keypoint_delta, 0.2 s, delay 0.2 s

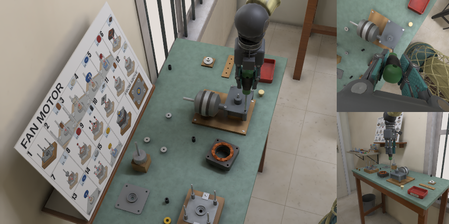R 136 1037 865, 0 100 0, 99 0 -14, 31. Camera 1278, -8 80 59, 100 9 0

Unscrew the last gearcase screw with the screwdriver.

R498502500519500468480500532
